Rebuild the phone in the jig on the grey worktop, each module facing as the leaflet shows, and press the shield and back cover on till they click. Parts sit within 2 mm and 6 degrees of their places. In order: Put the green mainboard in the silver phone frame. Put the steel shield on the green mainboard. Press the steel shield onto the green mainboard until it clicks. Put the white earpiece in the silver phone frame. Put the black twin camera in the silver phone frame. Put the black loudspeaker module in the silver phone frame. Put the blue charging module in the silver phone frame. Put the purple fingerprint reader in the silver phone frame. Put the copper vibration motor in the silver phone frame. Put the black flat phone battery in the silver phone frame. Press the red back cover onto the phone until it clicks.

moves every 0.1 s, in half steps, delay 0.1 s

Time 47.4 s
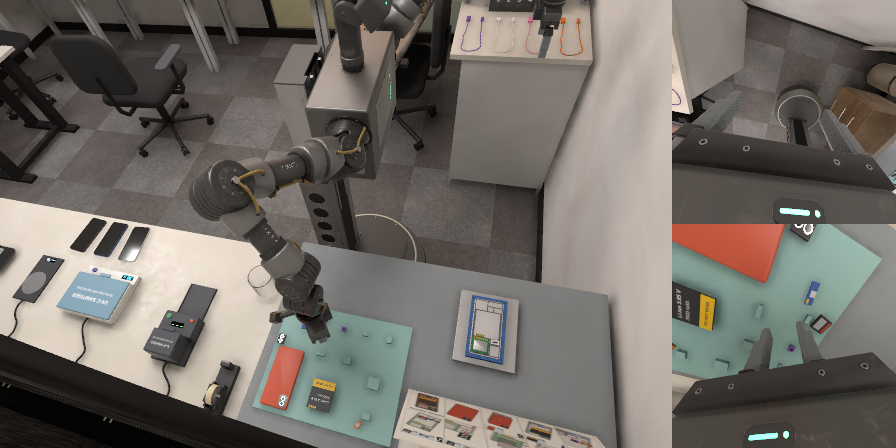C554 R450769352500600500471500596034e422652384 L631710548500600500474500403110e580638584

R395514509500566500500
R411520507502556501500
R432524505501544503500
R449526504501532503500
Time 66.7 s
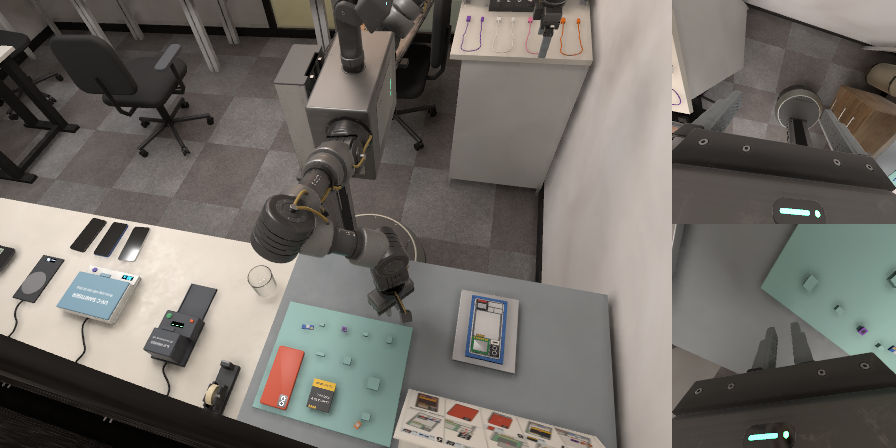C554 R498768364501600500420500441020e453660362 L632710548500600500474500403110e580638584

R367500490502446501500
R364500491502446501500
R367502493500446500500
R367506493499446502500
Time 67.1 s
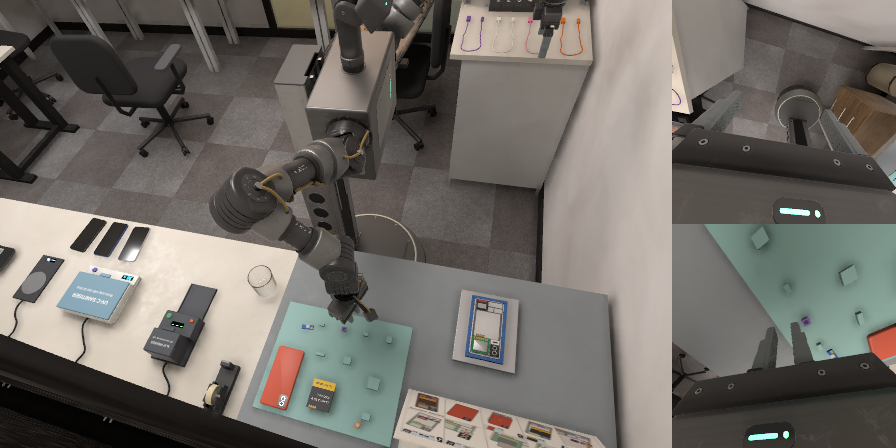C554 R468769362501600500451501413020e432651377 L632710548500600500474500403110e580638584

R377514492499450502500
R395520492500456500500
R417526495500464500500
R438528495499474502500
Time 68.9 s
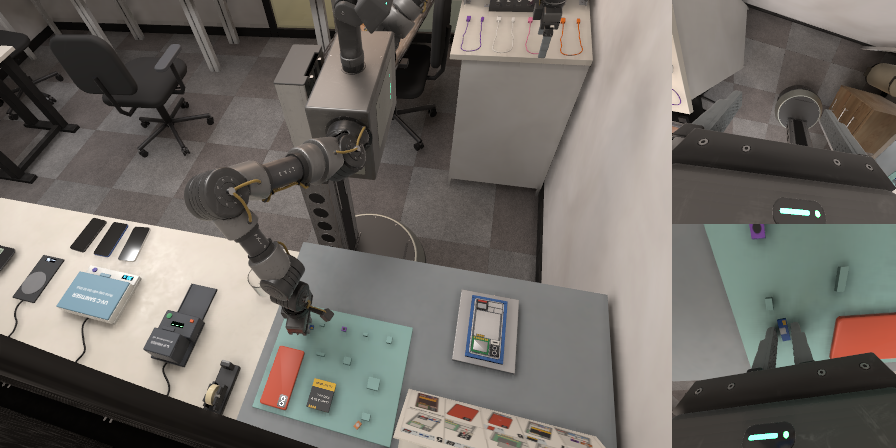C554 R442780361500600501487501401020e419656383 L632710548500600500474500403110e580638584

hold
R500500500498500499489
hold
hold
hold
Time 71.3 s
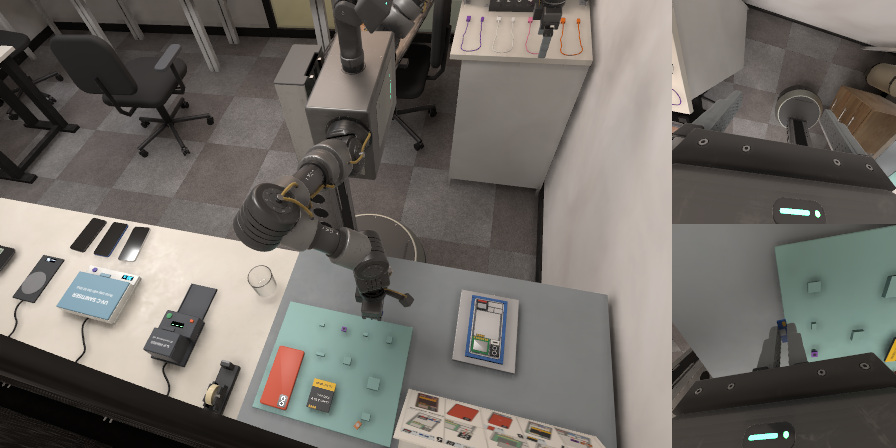C554 R497768364500600500480500402011e450658363 L631710548500600500474500403110e580638584

R616500506
R616500506501504498500
R616498506500504500500e607522478
R616498506500504500500e616488496
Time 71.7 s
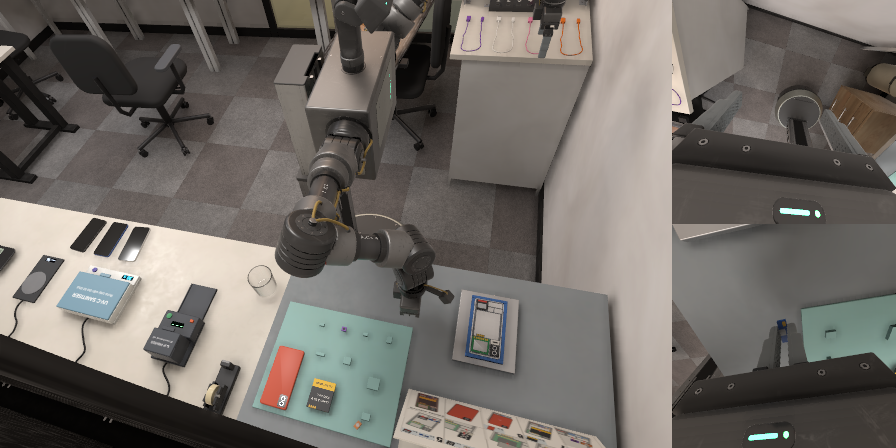C554 R517769364500600500477500403011e463666357 L631710548500600500474500403110e580638584

R617498509
R619498510499502497500
R620498508499504497500
R618498507
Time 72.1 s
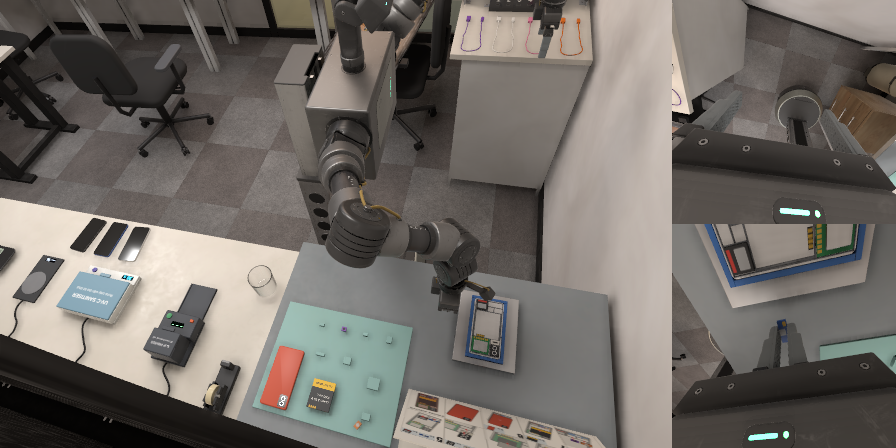C554 R543769366499600500474500403011e494662359 L632710548500600500474500403110e580638584

R615500508499502497500
R604508507499502497500
R587514508
R565516503
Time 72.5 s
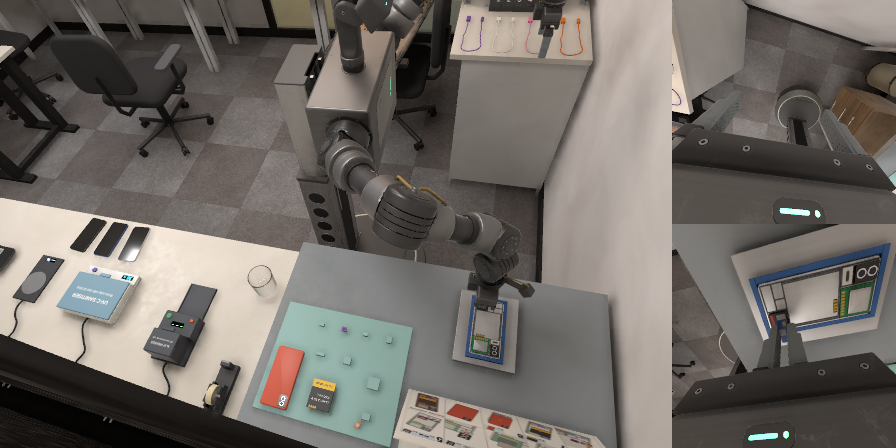C554 R562770367499600500473500404011e510661364 L632710548500600500474500403110e580638584

R545516501499502497500
R524516500
R507514500500500500500
R500508500
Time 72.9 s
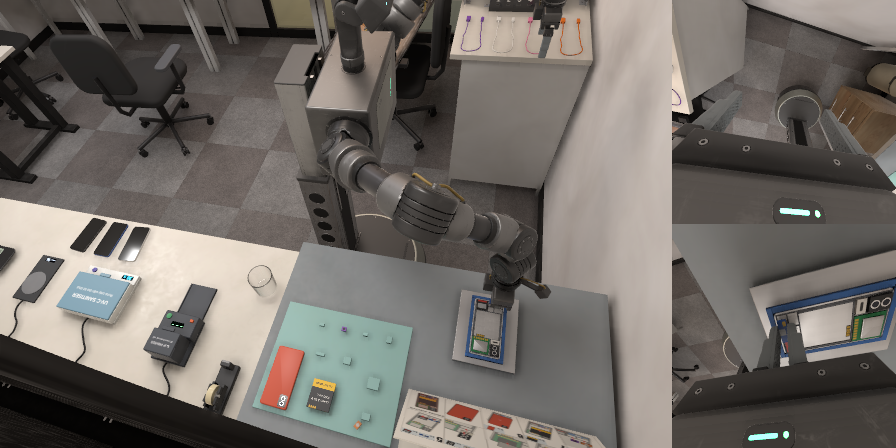C554 R570774367500600500472500404011e519664367 L632710548500600500474500403110e580638584

hold
R500500500
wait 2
R500504500
R500508500
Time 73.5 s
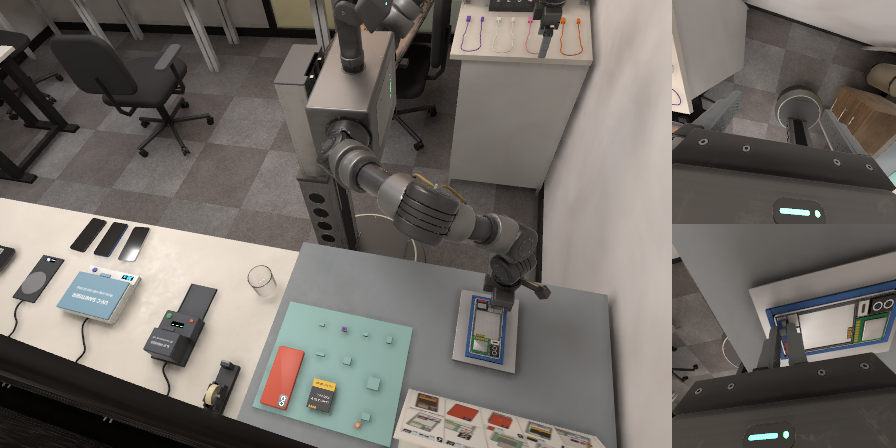C554 R570774367500600500472500404011e520665368 L632710548500600500474500403110e580638584

R500508500
R500506500
R500504500
hold
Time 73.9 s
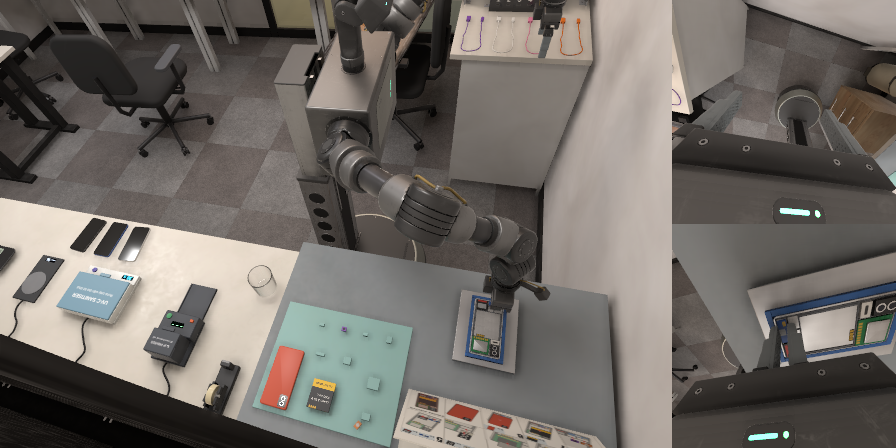C554 R570776367500600500472500404011e521666367 L632710548500600500474500403110e580638584

hold
R500500500500500500505
hold
hold
hold
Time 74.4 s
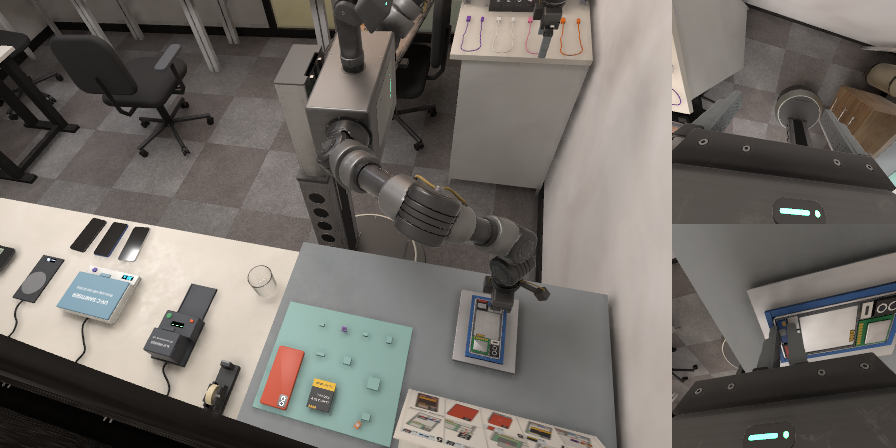C554 R570776367500600500472500404016e521666367 L632710548500600500474500403110e580638584

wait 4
R500490500
R497480501
R486474500
R468476498500500500504
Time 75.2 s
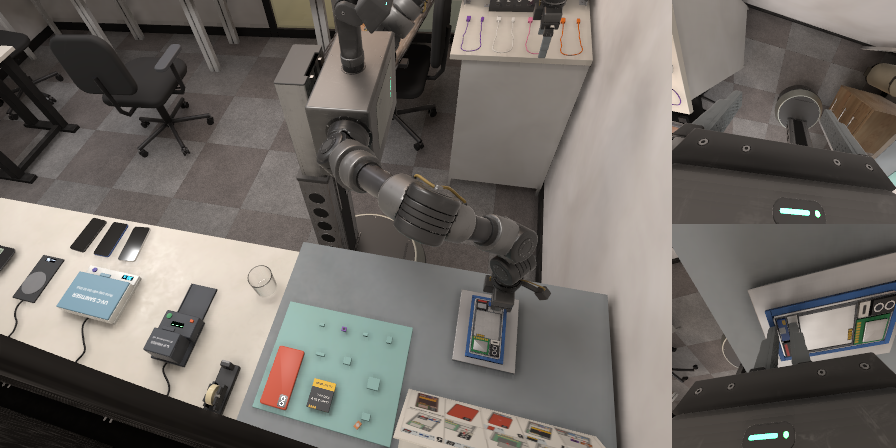C554 R570774367500600500472500404016e520665368 L632710548500600500474500403110e580638584

R448476494
R431476492
R410484490
R395492487
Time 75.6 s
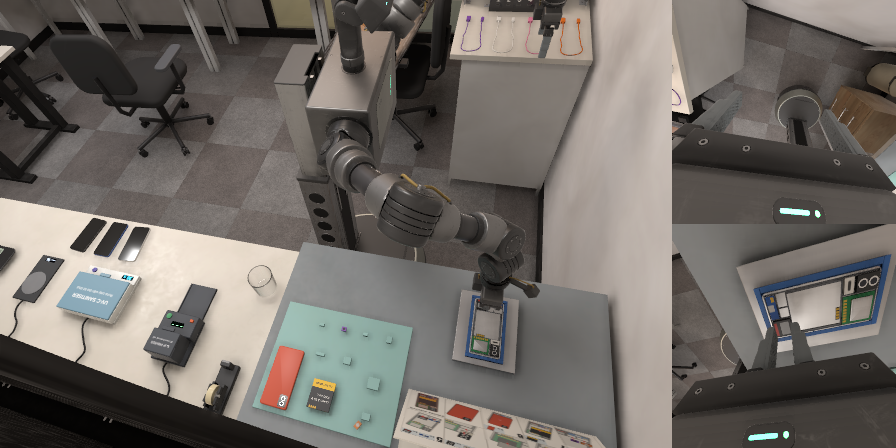C554 R560769366500600500472500404020e510661365 L632710548500600500474500403110e580638584

R388498487e386514462
R388500487e379520465
R388500487
R386500486
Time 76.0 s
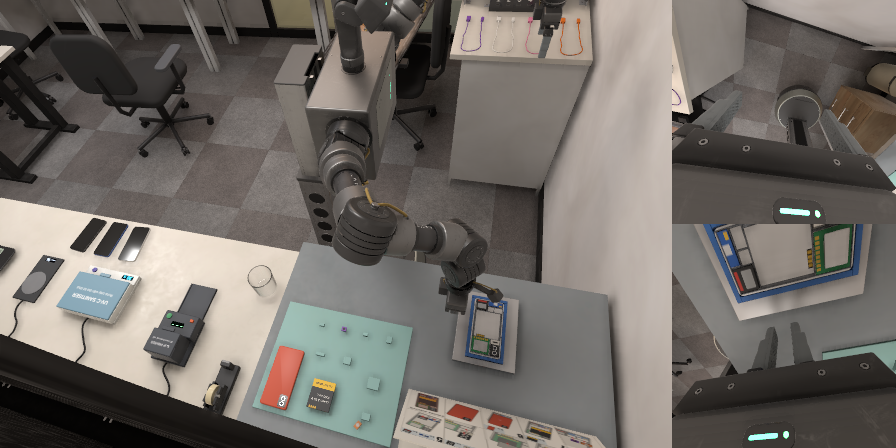C554 R539768364501600500472500404020e488663358 L632710548500600500474500403110e580638584

R388500487e384518494
R387502489e394494511
R388500487e404470525
R388498487e412460535
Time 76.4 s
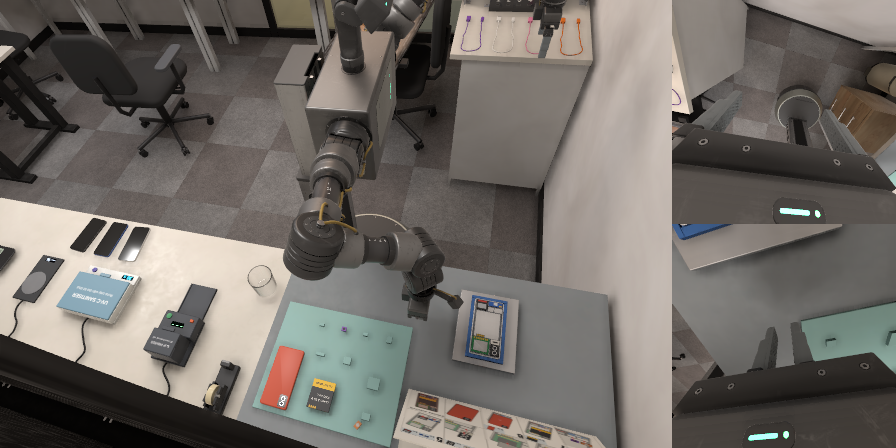C554 R517769362501600500472500404020e464666356 L631710547500600500474500403110e580638584

R386498486e419454542
R385500488e425454546
R385500488
R388504487
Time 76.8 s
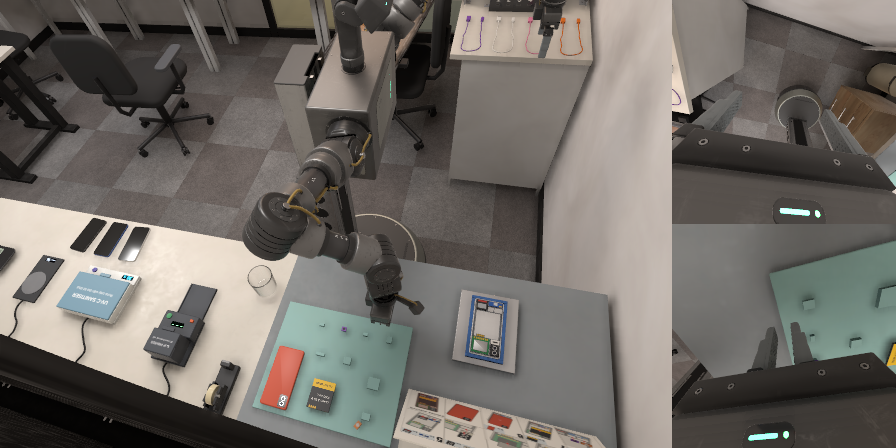C554 R494769360500600500472500404020e448658364 L632710548500600500474500403110e580638584

R401510489
R417516490
R438520492
R456520494
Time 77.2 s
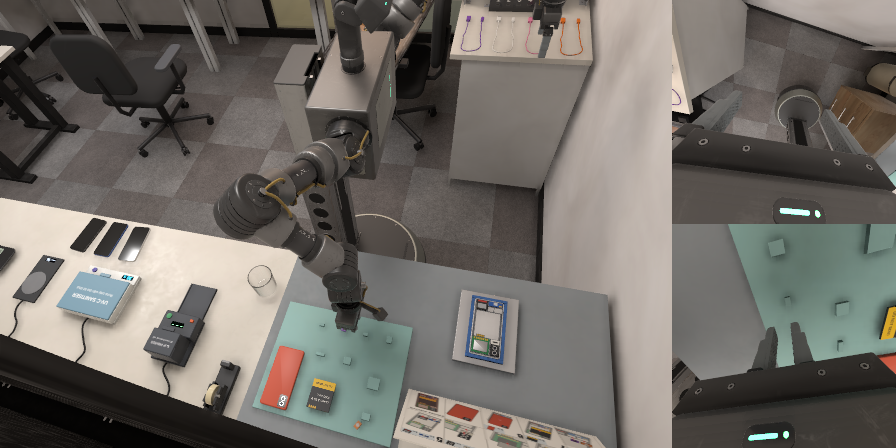C554 R474770358500600500472500404020e436653372 L631710548500600500474500403110e580638584

R475518498
R491516499
hold
R502504501
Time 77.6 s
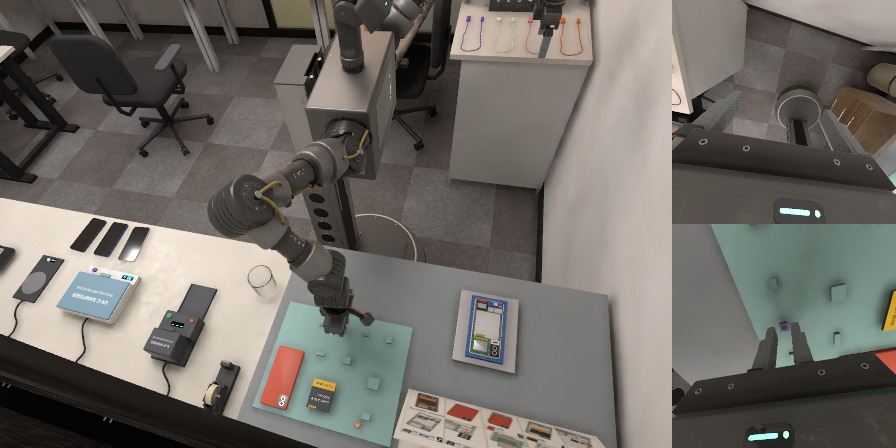C554 R468774357500600500472500404020e434655373 L631710548500600500474500403110e580638584

hold
hold
hold
R500506500
R501514498
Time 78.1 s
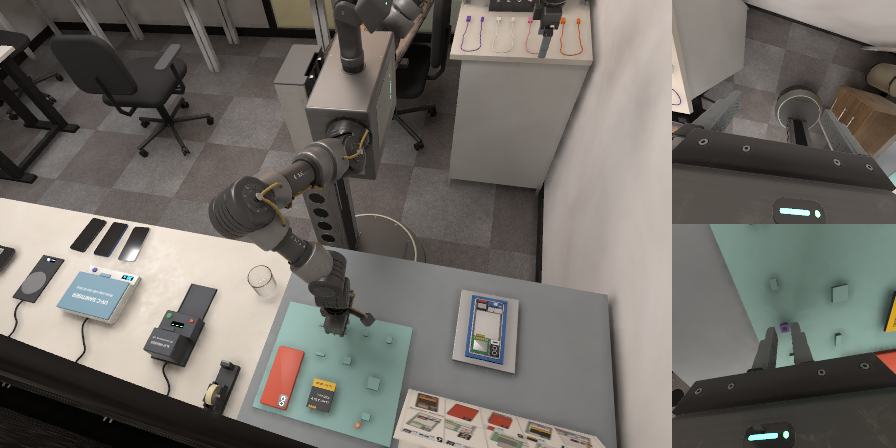C554 R468775357500600500472500404020e434656372 L632710548500600500474500403110e580638584

R501516498
R500514500
R500510500
hold
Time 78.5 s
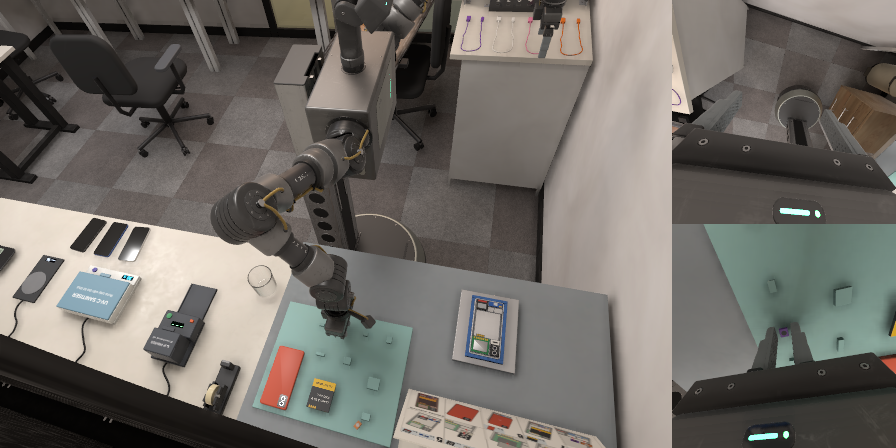C554 R468778357500600500472500404020e435657371 L632710548500600500474500403110e580638584

R500502500
hold
R501500503500500500489
hold
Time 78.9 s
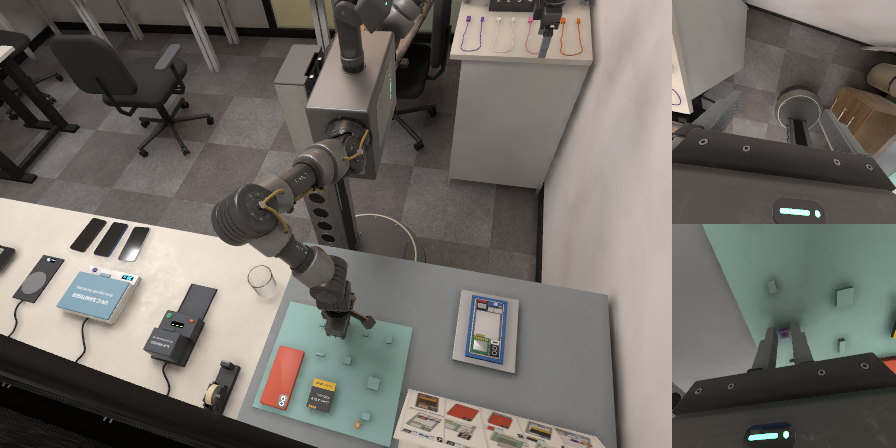C554 R468778357500600500472500404020e435658370 L632710548500600500474500403110e580638584

R500498500
hold
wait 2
R500490500
R502480501
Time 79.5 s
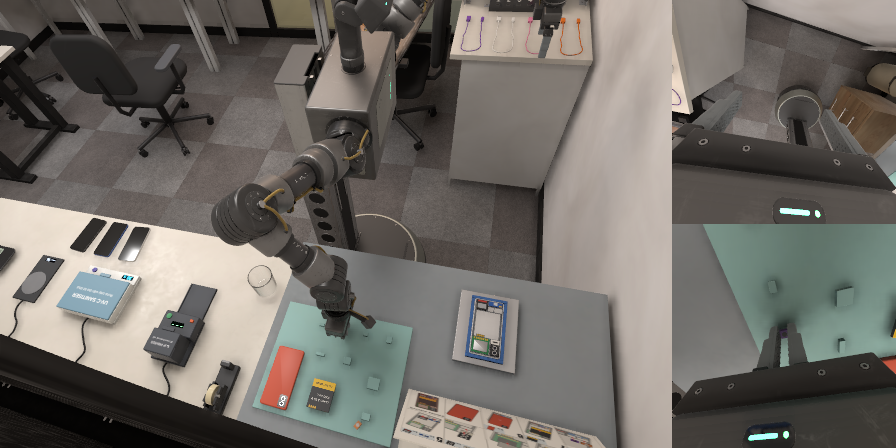C554 R468778357500600500472500404011e435658371 L632710548500600500474500403110e580638584

R513472502
R529470503
R548468504
R566470506
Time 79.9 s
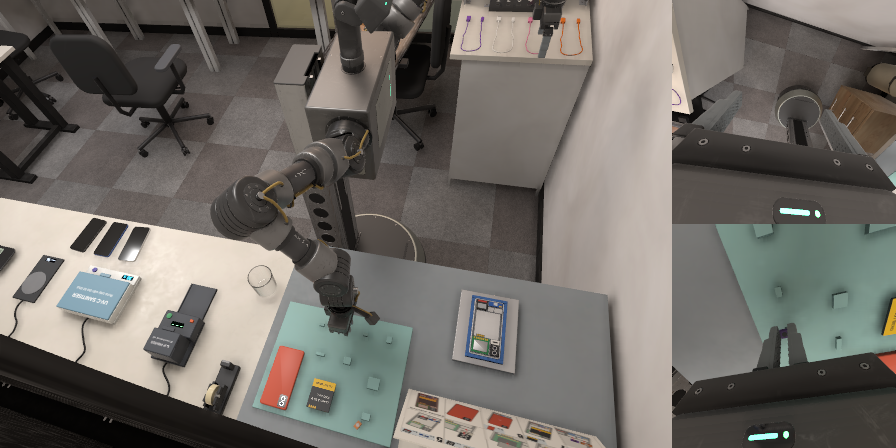C554 R472773357500600500472500404011e435655372 L631710548500600500474500403110e580638584

R587478508
R600488509
R609496510
R610498509
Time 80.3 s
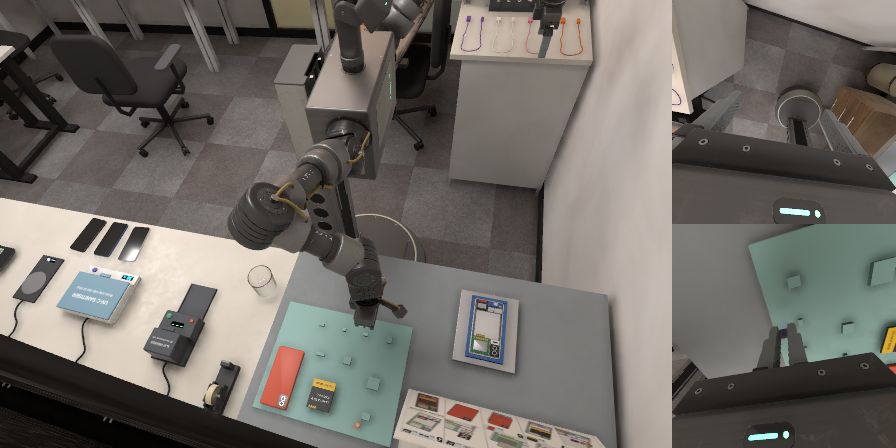C554 R490769359500600500472500404011e444656367 L632710548500600500474500403110e580638584

R610500509
R607500509
R607500509e581542465
R605498508e595518480
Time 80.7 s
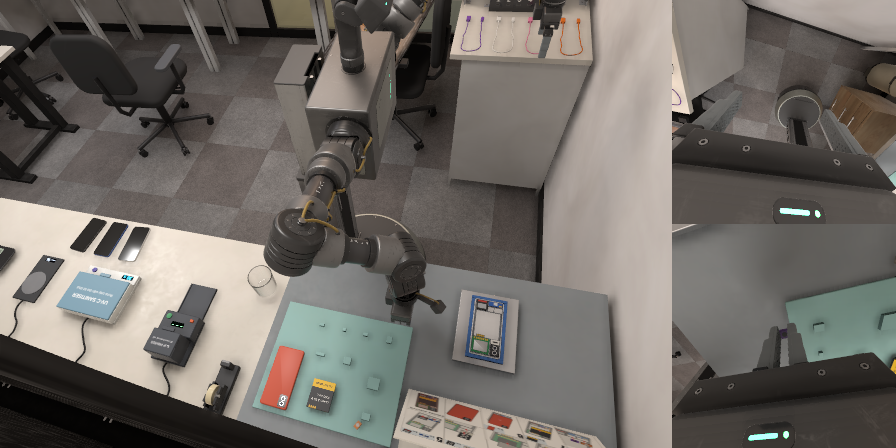C554 R514769360499600500472500404011e462668356 L631710548500600500474500403110e580638584

R608498508e605492494
R610498509e615476508
R611498510499500497500
R613498511
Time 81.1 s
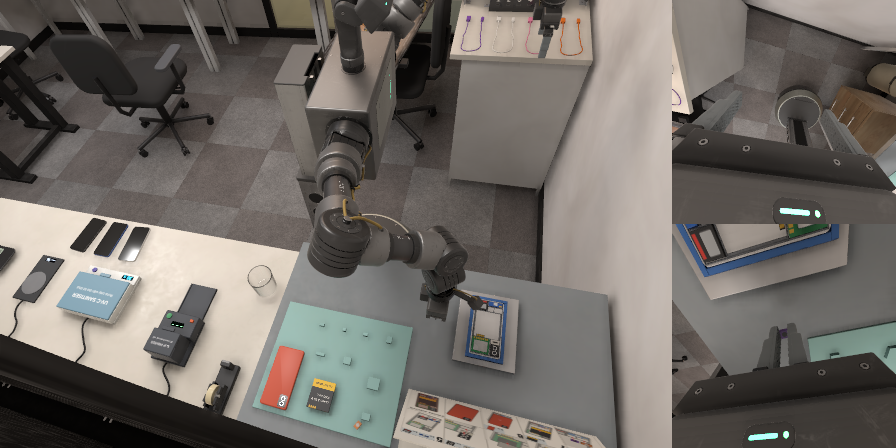C554 R533769361499600500472500404011e479666356 L632710548500600500474500403110e580638584

R611500510
R609502510
R598506508
R584512508
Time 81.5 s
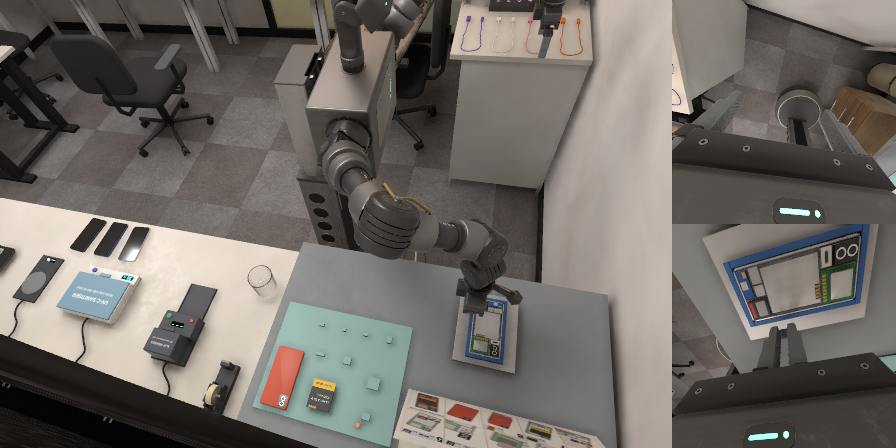C554 R555769363500600500471500404011e502662361 L632710548500600500474500403110e580638584

R562516505
R545516504
R526516501
R510514499
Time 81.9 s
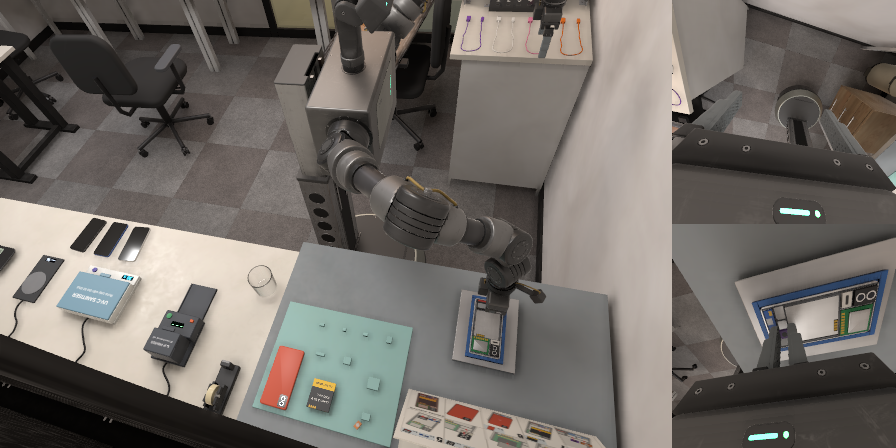C554 R567773364500600500472500404011e517665366 L632710548500600500474500403110e580638584

R500510500
hold
hold
hold
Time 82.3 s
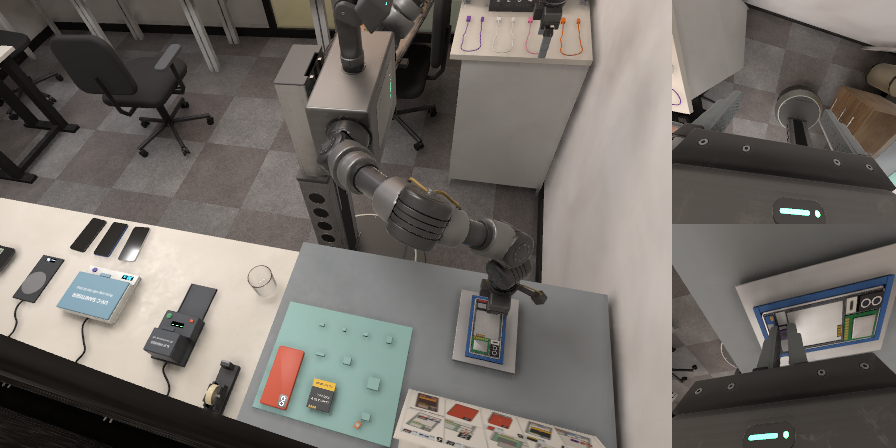C554 R567774364500600500472500404011e517666366 L632710548500600500474500403110e580638584

hold
R498502499
R498506499
R500506500
R500506500
hold
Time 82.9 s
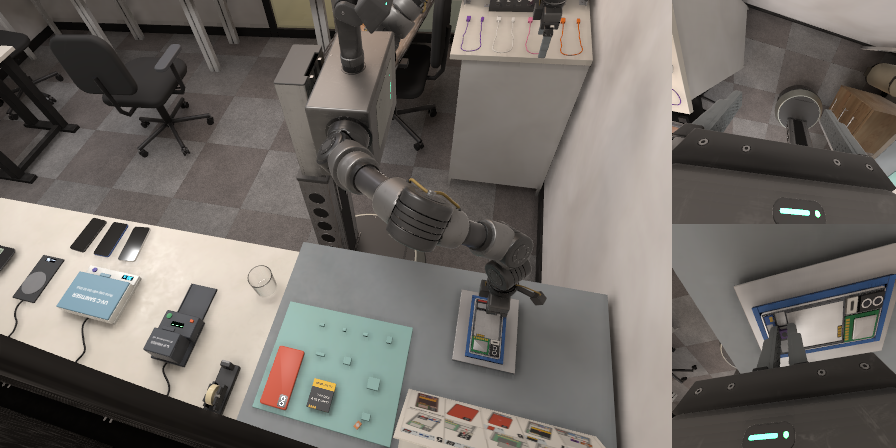C554 R567775364500600500472500404011e517666365 L632710548500600500474500403110e580638584

hold
hold
R499500502500500500505
hold
hold
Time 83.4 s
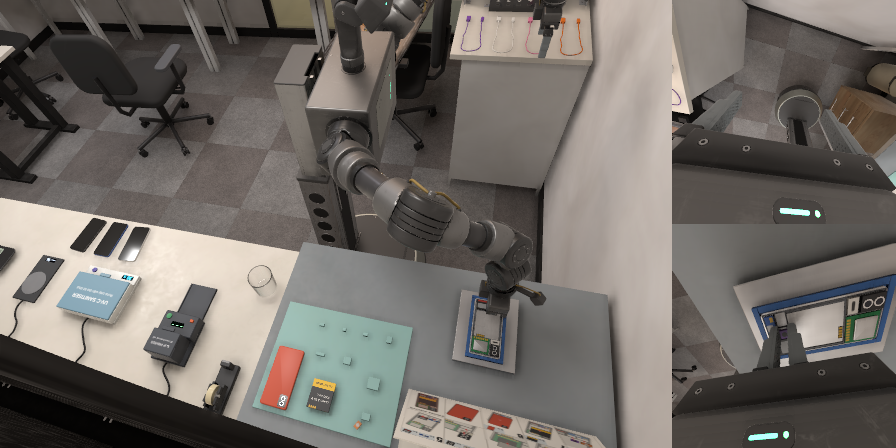C554 R567776364500600500472500404011e517666365 L632710548500600500474500403110e580638584

hold
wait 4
R500490500
R498482499500502500500
R486476493500508500500
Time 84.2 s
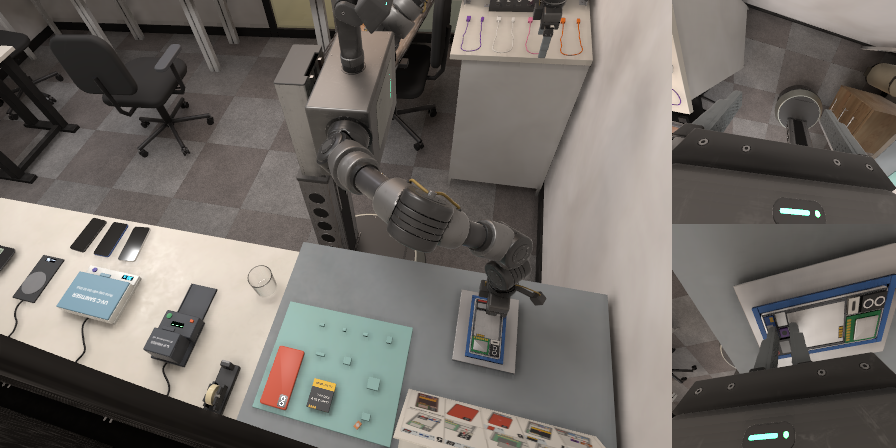C554 R567775364500600500472500404016e517666365 L632710548500600500474500403110e580638584

R467476485500518500504
R446476476500530500500
R429478466500540500500
R406486456500550500500
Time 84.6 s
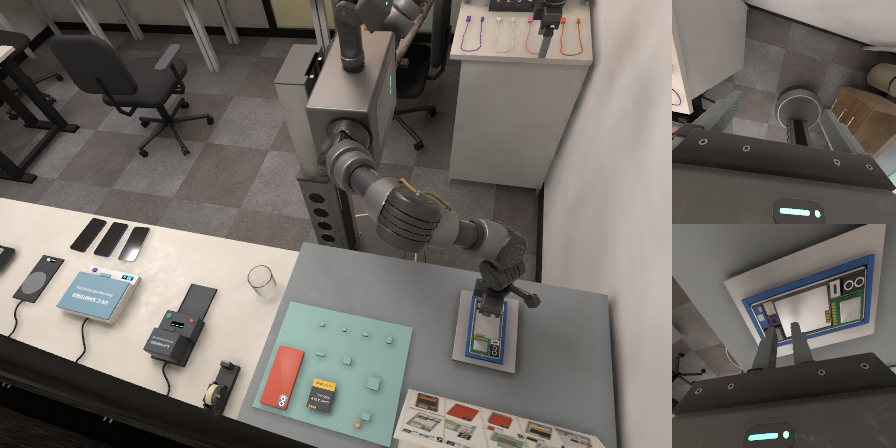C554 R561770361500600500461500408020e510664363 L632710548500600500474500403110e580638584

R389494450500558500500
R383498445500564500500e370538461
R382500442502566501500
R388500444501562503500
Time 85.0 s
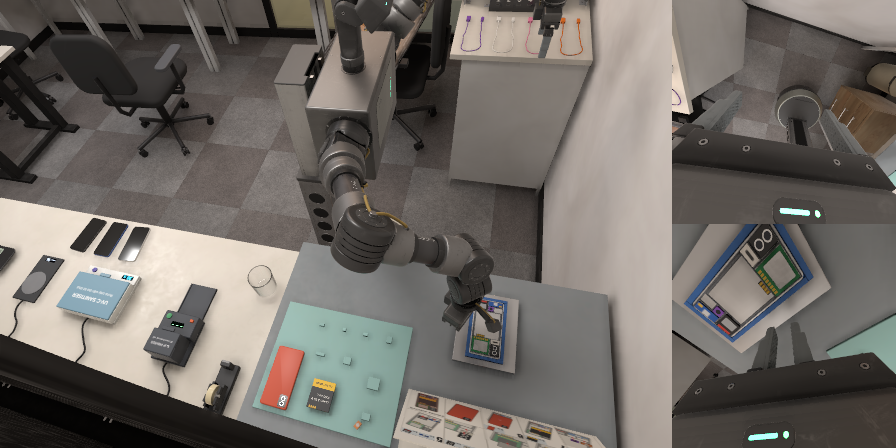C554 R540768352501600500429500430020e486667356 L632710548500600500474500403110e580638584

R396502447499558502500e397536491
R400502445499558502500e416500506
R398500441499560502500e428476517
R393496433499562502500e435472521
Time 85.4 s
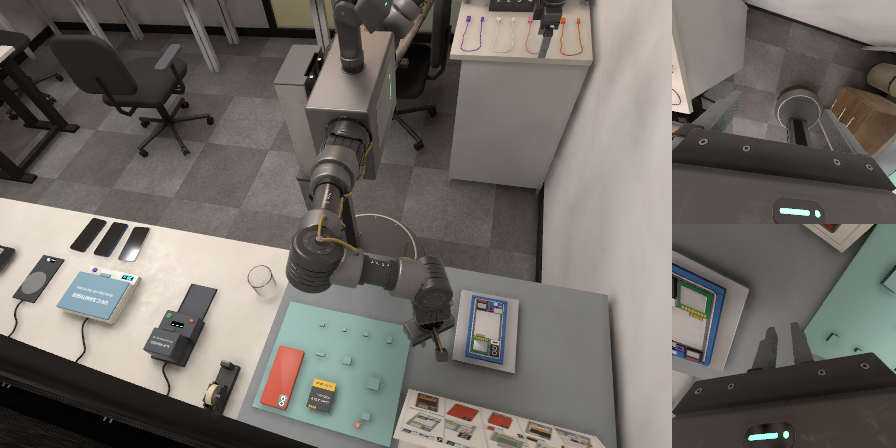C554 R519769341501600500406501465020e464674354 L631710547500600500474500403110e580638584

R392498427499564502500e443478520
R395500420499566502500
R399500413499566502500
R410502408500564500500
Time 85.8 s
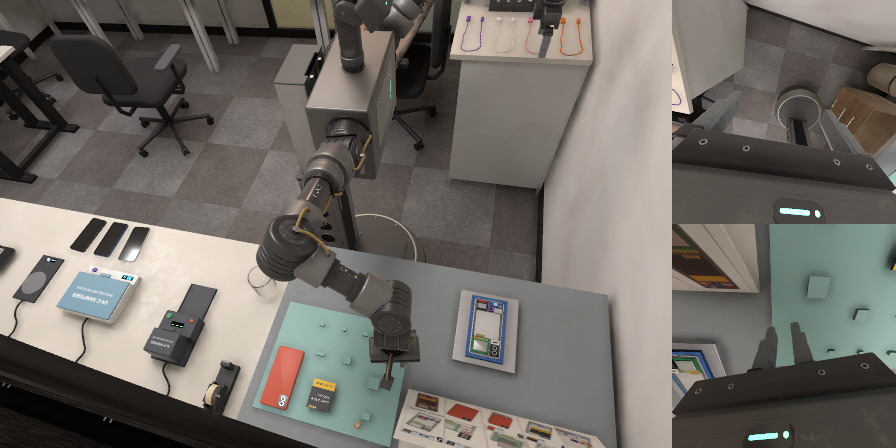C554 R495769325500600500401500514020e451669358 L631710548500600500474500403110e580638584

R419504402500564500500
R431514405499560502500
R446522415499552502500
R461528433499540502500
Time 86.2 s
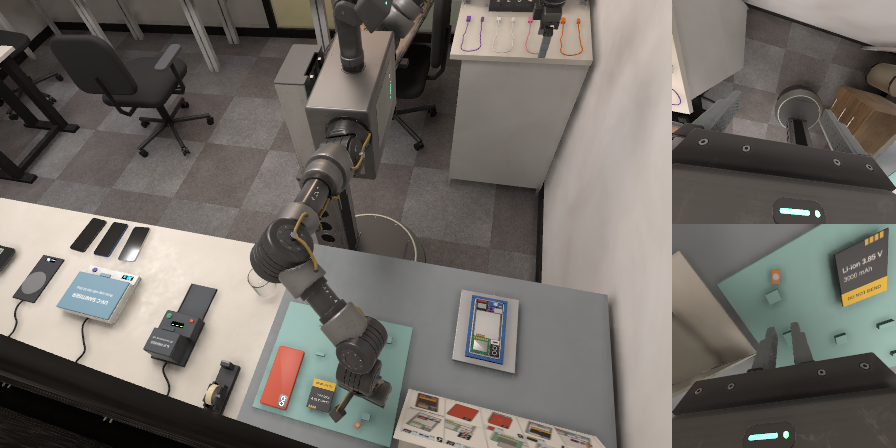C554 R481770308501600500414500550020e451673357 L631710548500600500474500403110e580638584

R475526447499528502500
R485524468499518502500
R495520487
R499514497
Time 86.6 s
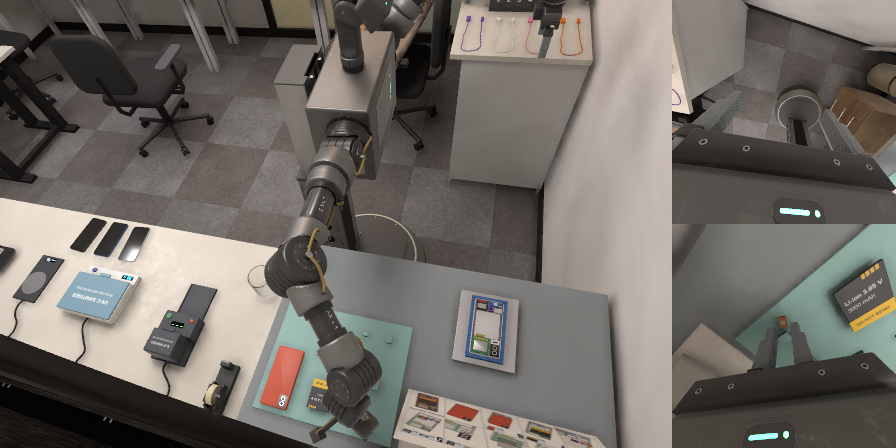C554 R475775297500600500427500569020e455682353 L632710547500600500474500403110e580638584

hold
hold
hold
hold
R502506501
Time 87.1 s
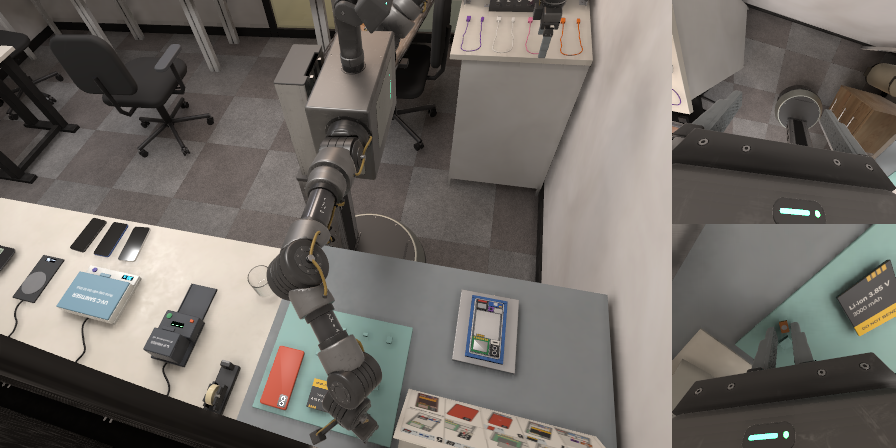C554 R475777297500600500428500569020e456684353 L632710548500600500474500403110e580638584

R502512501
R500516500
R500514500
R500510500
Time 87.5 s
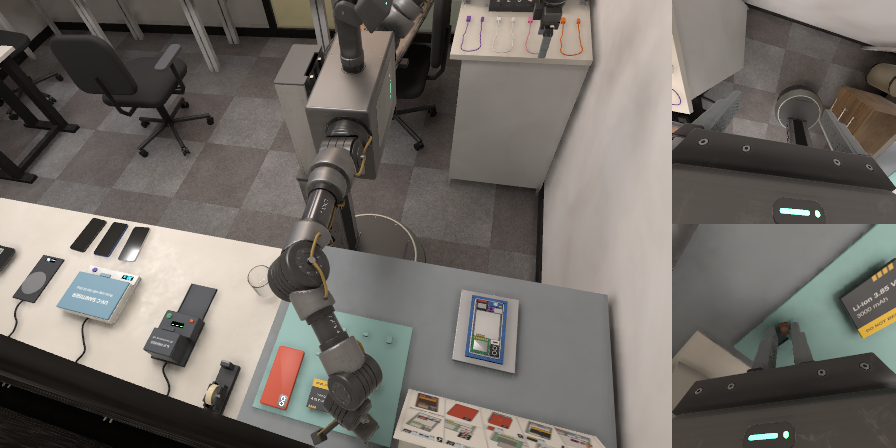C554 R475779297500600500428500569020e456686352 L632710548500600500474500403110e580638584

R499506502
hold
hold
hold
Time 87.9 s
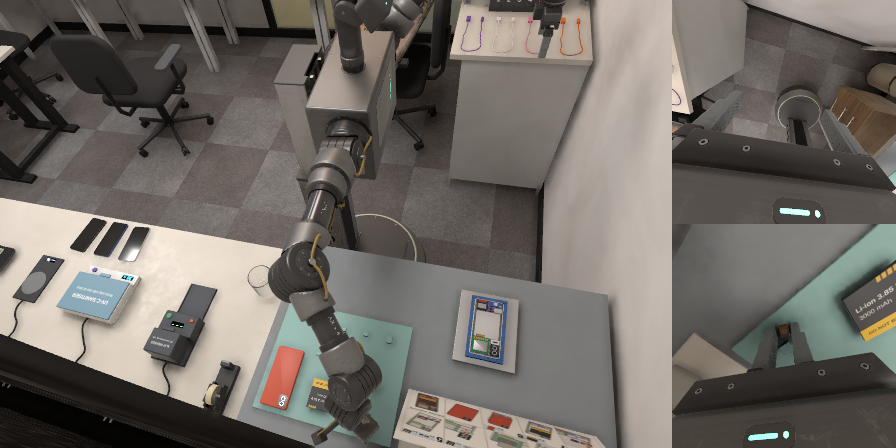C554 R475780297500600500428500569020e456686352 L632710548500600500474500403110e580638584

R500500500500502500489
hold
hold
hold
hold
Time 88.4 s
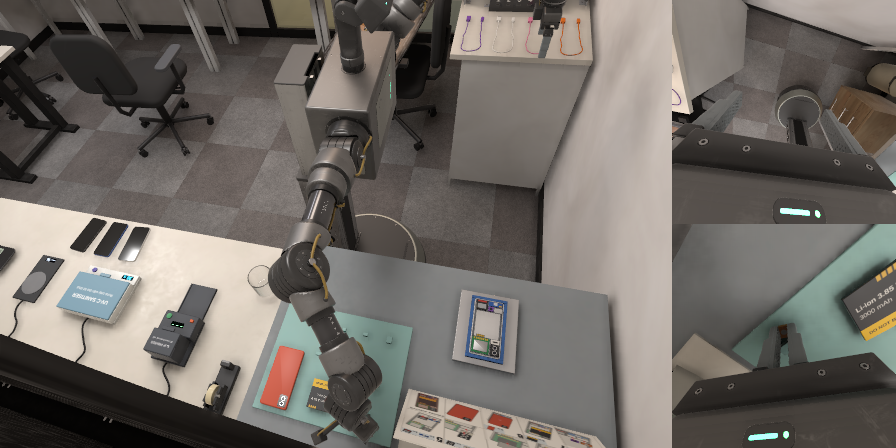C554 R475780297500600500428500570011e456686352 L632710548500600500474500403110e580638584

hold
R500498500500498500497
hold
R500498500500500500500
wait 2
R500490500
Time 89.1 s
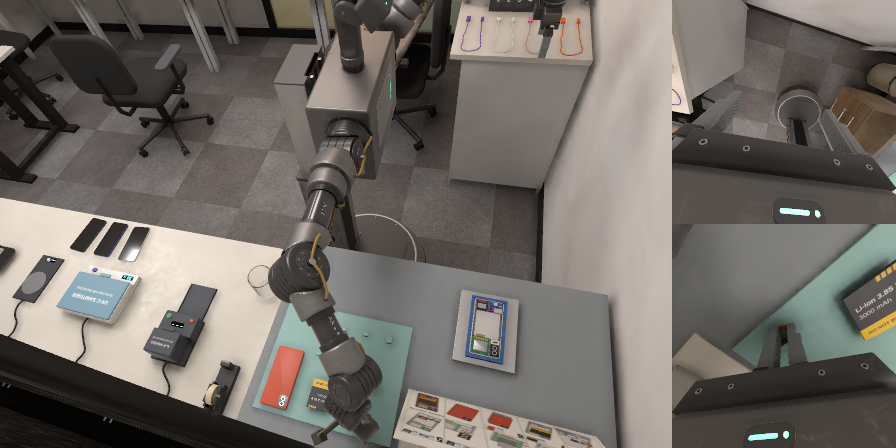C554 R475780297500600500428500569011e456686352 L632710548500600500474500403110e580638584

R501480503
R504468515500504500500
R509464533500508500500
R519460551500514500500
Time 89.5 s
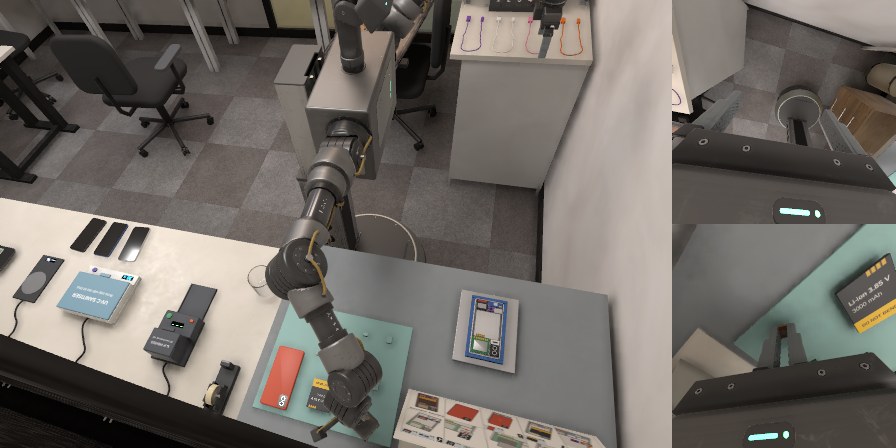C554 R475776299500600500429500571011e455683353 L632710547500600500474500403110e580638584

R527462567501520498500
R542470581501524498500
R558480590500528500500
R572490590502530501500
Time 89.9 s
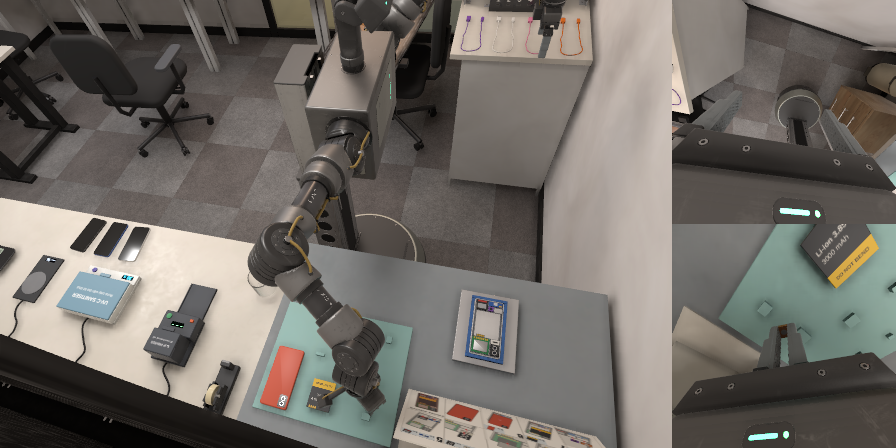C554 R482769313500600499440501580011e448675357 L631710548500600500474500403110e580638584

R584496583502532501500
R593500572503532499500e527524485
R598502566501530498500e547520481
R598502559500530500500e561512481
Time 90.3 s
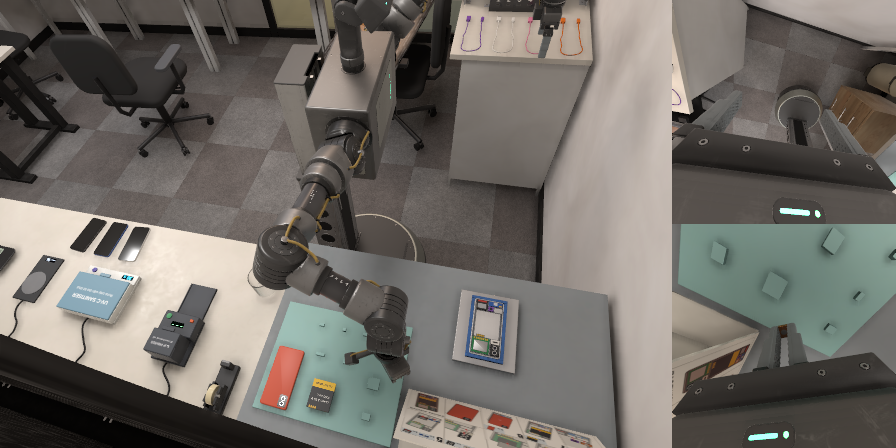C554 R502768330500600500461500592011e451677356 L632710548500600500474500403110e580638584

R596502555500528500500e568514481
R590500546501526498500e569516484
R584498540501524498500e572486493
R584498537501524498500e585462502
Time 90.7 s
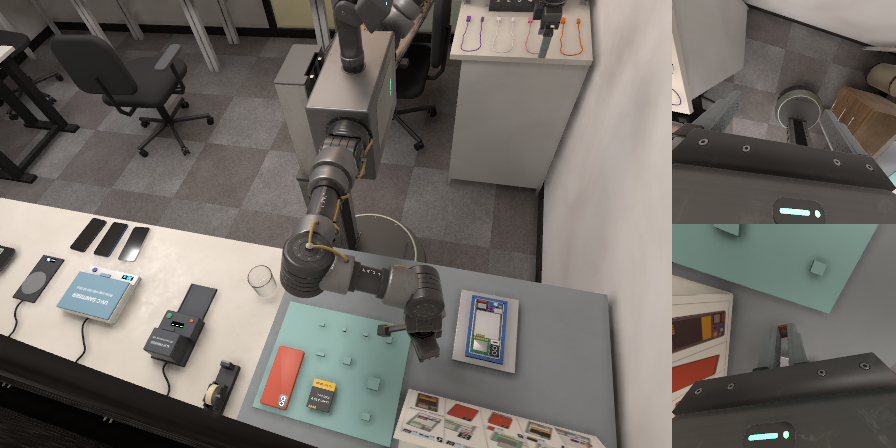C554 R518768338500600499477501597011e461679353 L632710548500600500474500403110e580638584

R595498542501526498500
R607498548501528498500
R614498550501530498500
R614498550501530498500
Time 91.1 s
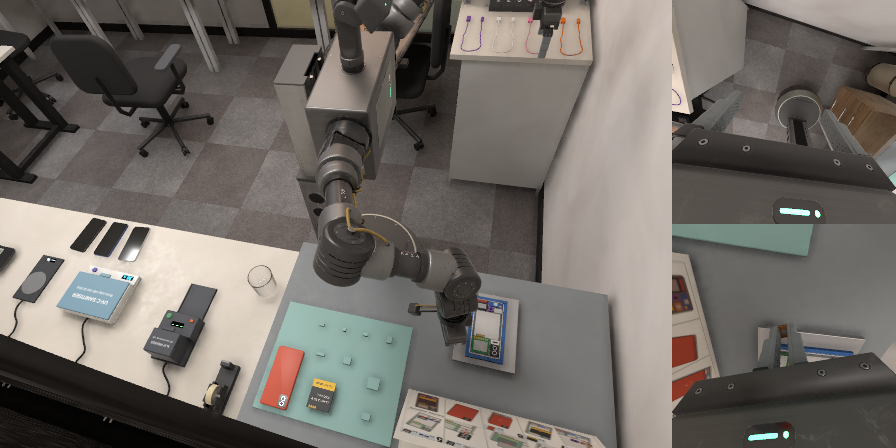C554 R537769347499600500496500600011e480671354 L631710548500600500474500403110e580638584

R612498551499532497500
R607500553499530497500
R595506549501526498500
R579512541501522498500
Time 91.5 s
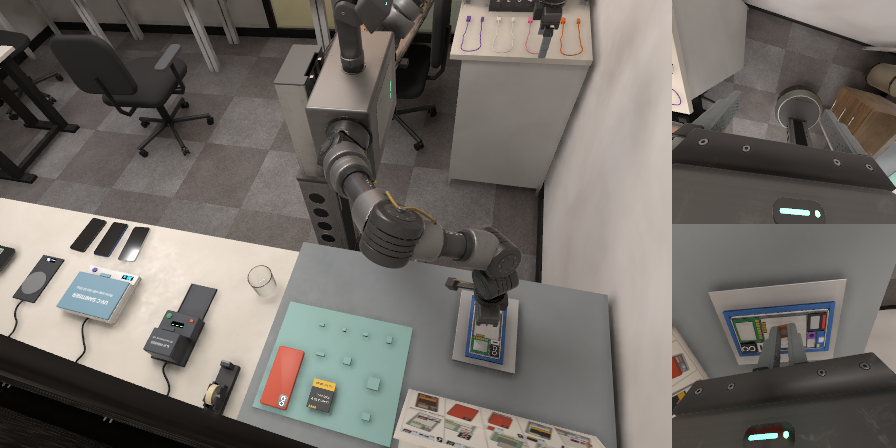C554 R559769357499600500517500599011e503668359 L632710548500600500474500403110e580638584

R559516530501518498500
R540516522501512498500
R521516512
R507514504498502499500
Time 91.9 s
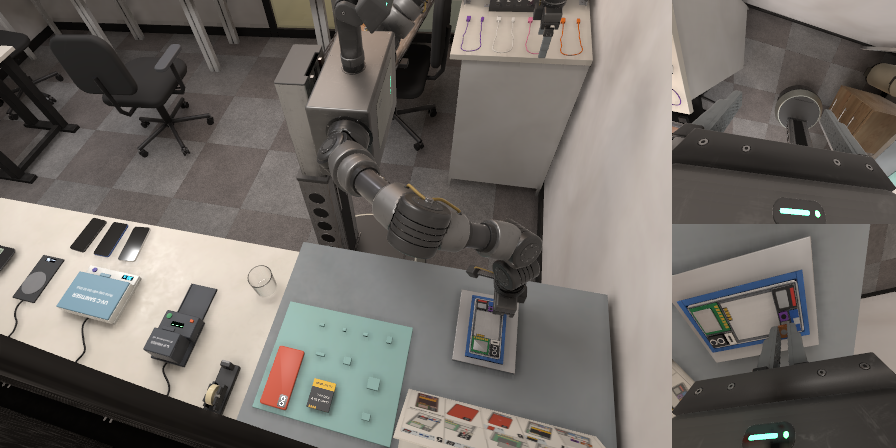C554 R570772363499600501528500596011e516669364 L632710548500600500474500403110e580638584

R502510501
hold
hold
hold
R498498499
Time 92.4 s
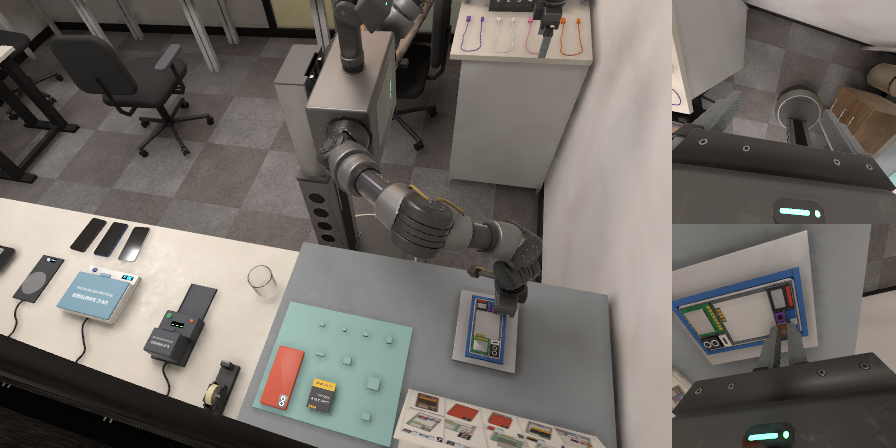C554 R570774363500600500528500596011e518670364 L632710548500600500474500403110e580638584

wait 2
R500500500
hold
R500502500
R500504500
R498504499
R498504499
